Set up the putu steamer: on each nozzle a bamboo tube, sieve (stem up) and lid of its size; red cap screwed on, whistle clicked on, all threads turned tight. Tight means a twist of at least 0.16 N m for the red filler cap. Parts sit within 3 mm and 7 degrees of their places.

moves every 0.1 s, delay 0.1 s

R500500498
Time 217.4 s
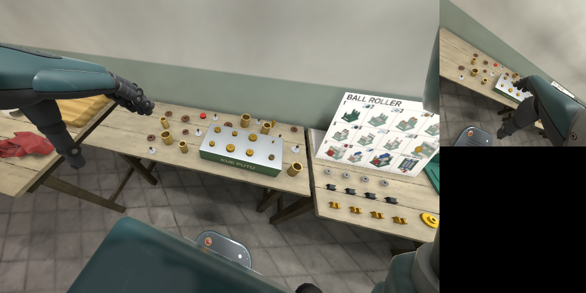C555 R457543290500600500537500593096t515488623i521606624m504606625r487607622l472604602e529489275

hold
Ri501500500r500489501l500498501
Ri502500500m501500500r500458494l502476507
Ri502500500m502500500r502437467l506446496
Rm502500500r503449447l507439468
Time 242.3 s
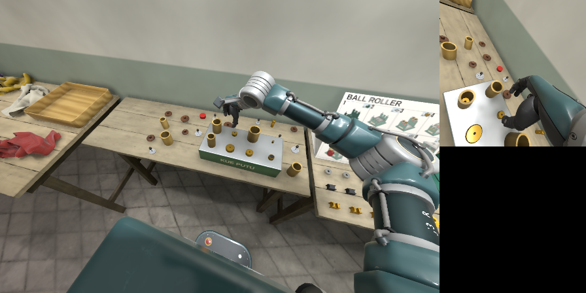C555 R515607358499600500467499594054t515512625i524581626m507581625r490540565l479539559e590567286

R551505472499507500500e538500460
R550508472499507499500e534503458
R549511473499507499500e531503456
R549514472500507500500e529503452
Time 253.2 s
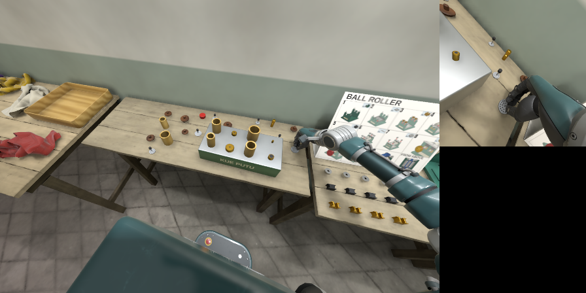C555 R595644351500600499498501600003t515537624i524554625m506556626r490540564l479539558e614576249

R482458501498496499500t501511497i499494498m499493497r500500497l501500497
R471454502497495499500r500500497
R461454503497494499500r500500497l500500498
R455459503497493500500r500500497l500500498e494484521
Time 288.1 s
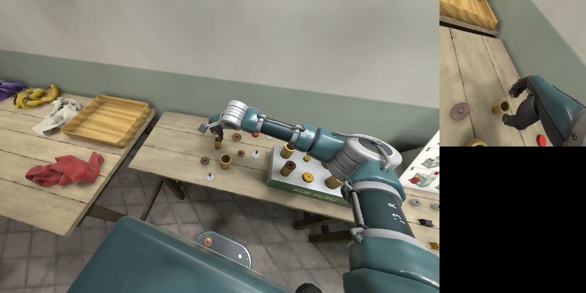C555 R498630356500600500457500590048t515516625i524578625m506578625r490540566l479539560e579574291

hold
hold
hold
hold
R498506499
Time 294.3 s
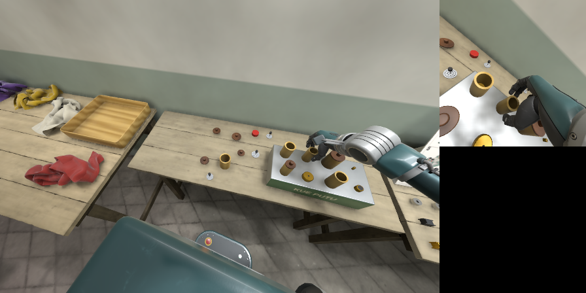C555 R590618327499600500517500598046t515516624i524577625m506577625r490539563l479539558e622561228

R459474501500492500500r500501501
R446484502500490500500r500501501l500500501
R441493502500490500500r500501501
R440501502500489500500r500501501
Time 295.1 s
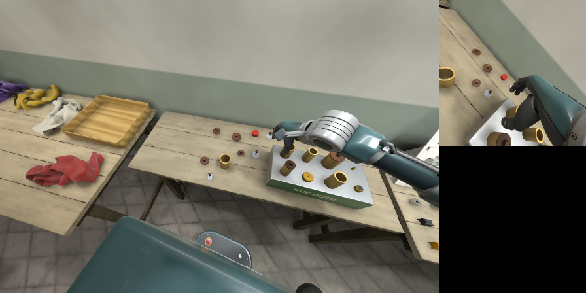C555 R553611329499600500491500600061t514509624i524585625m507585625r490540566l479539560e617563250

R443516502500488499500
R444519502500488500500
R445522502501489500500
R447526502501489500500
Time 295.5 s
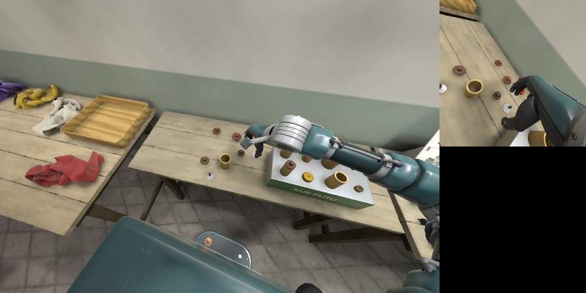C555 R527619331500600500472500596061t514509624i524585625m507585625r490540566l479539560e605570269

R451530502500490500500e472520526
R462529502500492500500e476517519
R474525501500495500500e483515511
R486515499501497500500e492510504
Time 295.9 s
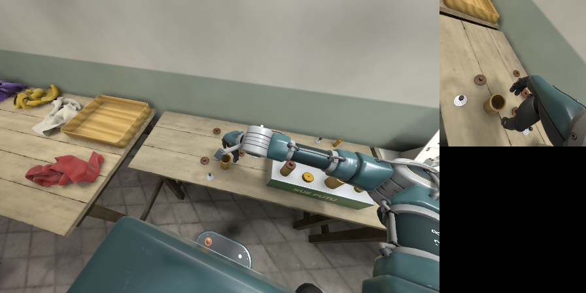C555 R511629332500600500461500592061t514509624i524585625m507585625r490540566l479539560e596577277

hold
hold
hold
R499500500
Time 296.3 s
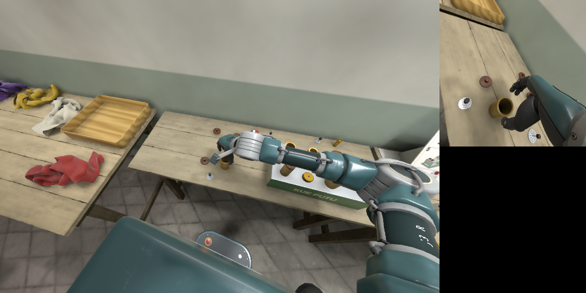C555 R507633332500600501458499591061t514509624i524585625m507585625r490540566l479539560e594579278

hold
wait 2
R498506498499500500500
R498512497t501503500i500497500m500497500
R498517498t501505500i500495500m500495500
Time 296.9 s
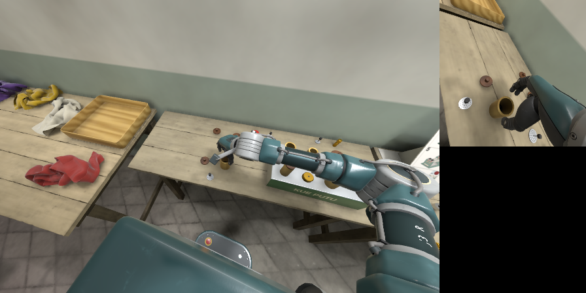C555 R507636331500600500458500591060t515510624i524584625m507585625r490540566l479539560e594580278

R499518499m500495500
R499513499t500504500i500495500m500495500
R499507499t500504500i500495500m500495500
Rt500504500i500495500m500495500
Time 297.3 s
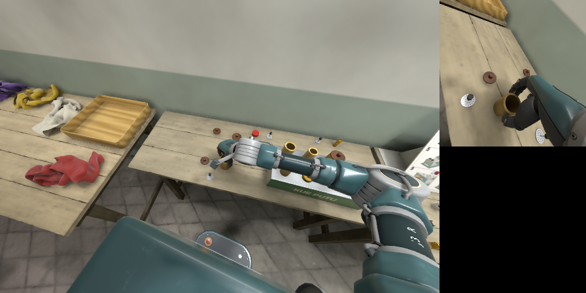C555 R507641331500600500458500591048t515515624i524578625m506578625r490540566l479539560e593584277

Rt500504500i500495500m500495500
Rt500501500i500499500m500499500
Rt500507499i499497499m500498499r500500499l500500499
R499498499t501514498i499494499m500495498r500500497l501500497
R502487499500501500500t501518497i499492499m500492498
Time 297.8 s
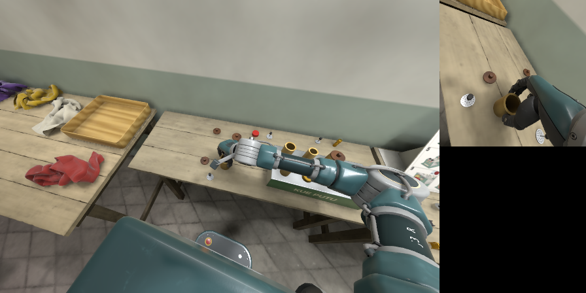C555 R507641331500600500458500591046t515516624i524576625m506576625r490541566l479539560e593584277

R506474497r500500497
R517464494500502500500t501518497i499490499m500491498r500500497l501500497e518476493
R526460490500503500500e525471486
R534458489500504500500r500500497
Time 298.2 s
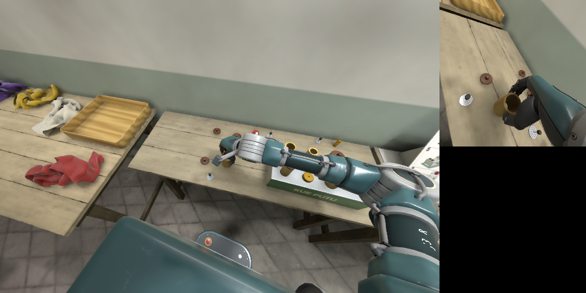C555 R511633330500600500460500592043t515518624i524575626m507575625r490540562l479539556e597579276

R537461487500503500500i499491498r500500497l500500498
R539463487500504499500
R540465487500504499500
R542467487500504500500r499501498l500501498
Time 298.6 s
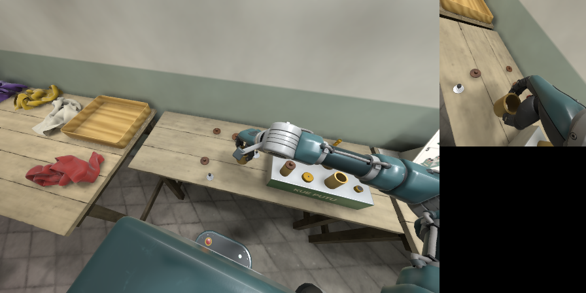C555 R528614324500600500466500594043t515517624i524575625m507575625r491540558l479539553e611565261

R544469486499504500500
R545471485499504499500e521479454
R545473485500504499500e518481451
R546476485500504500500r500502499l500501499e515484448
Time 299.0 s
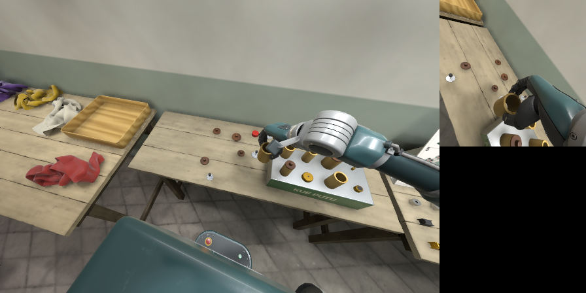C555 R544603319500600500471500596043t515517624i524575625m507575625r490541557l479540552e618559248

R548480485500504500500
R550485484500504500500
R551492484500504499500
R549505484500504499500
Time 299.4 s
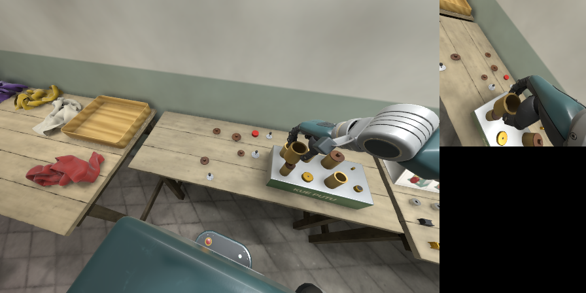C555 R564595313499600500476499597043t515517624i524575625m507575625r490543556l478541551e623554226

R545516486500503500500
R533523490500503500500
R520524494
R507516497
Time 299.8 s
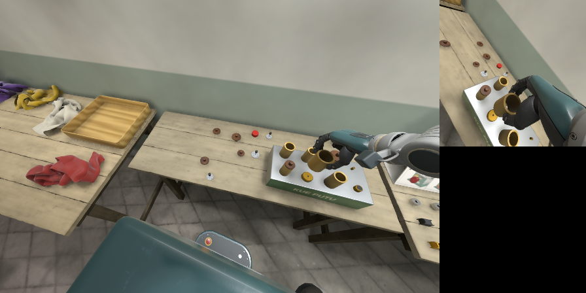C555 R583600308499600501481499598043t515517624i524575625m507575625r490543556l478541551e622555210

hold
hold
hold
hold
hold
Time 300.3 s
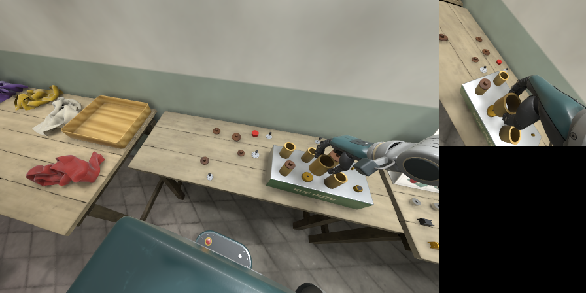C555 R585604307500600500482500598043t515517624i524575625m507575625r490543556l478541551e622555208

R498508499
R498517499
R498524498
R498525499
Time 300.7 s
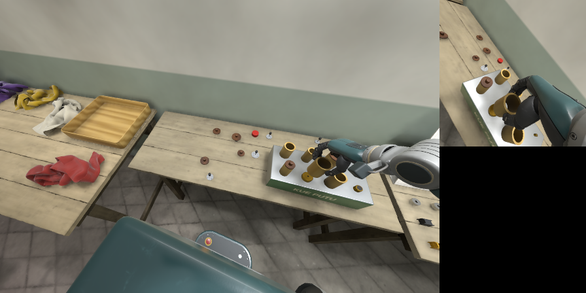C555 R585609307500600500482500598043t515517624i524575625m507575625r490543556l478541551e622556208

R498523499
R498519499
R498514499
R498511499t501514498i499493499m499494499
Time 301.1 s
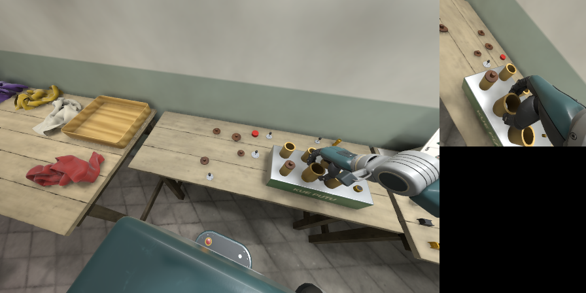C555 R585618306500600500482500598043t515517624i524575625m507575625r490543556l478541551e622558208

R498509500t500505500i500498500m500498500
R498509500t500499500i500501500m500501500
R498506499t500499500i500501500
Rt500498500i500502500m500502500
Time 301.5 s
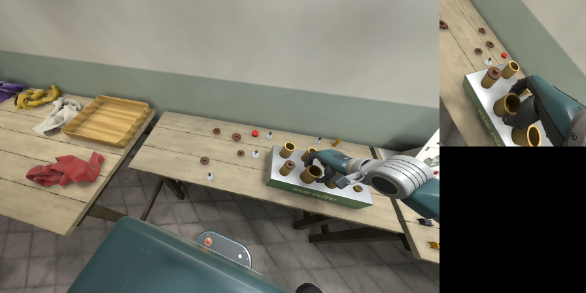C555 R584622306500600500481500598046t515516625i524576625m506576625r490543556l478541551e622559209

R499500499t500498500i500502500m500503500
Rt500495500i500506500m500506500r500499501l500499501
Rt500494500i500507500m500507500r500497503l501498503
Rt500496500m500505500r500498506l500498505
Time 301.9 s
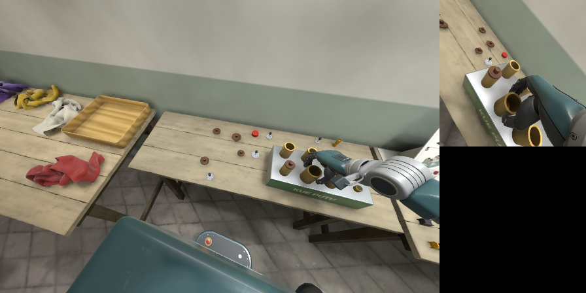C555 R584622306500600500481500598054t515512625i524580626m506581625r490542556l478541551e622559209

Rr500499504
R498497500r500500503l500500502
R498485500r500500502l500501503
R496472502500501500500t500503500i500497500m500497500r500500505l501500504
